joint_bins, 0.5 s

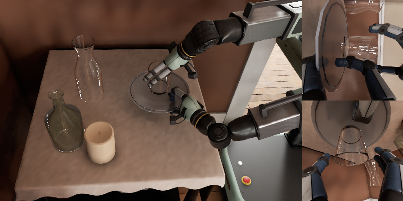R joints -23 95 154 -31 -83 -22, 671 -57 910, 38 -37 -85, 71 71 0, 109, tips 0 -65 145, 12 61 147, -12 62 147. L joints 4 68 94 97 -65 68, 646 -20 858, 50 -87 -8, 4 -6 100, 10, tips 0 -24 114, 12 -51 146, -12 -51 146. Torso joints 556. Camera 794 640 1534, -9 -67 -74, -100 9 5

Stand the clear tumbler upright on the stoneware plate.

130 162 107 129 100 109 225 128 129 128 128 128 128 128 127 127 128 128 128 128 128 128 0 128 128 128 128 128 128 128 128 128 128
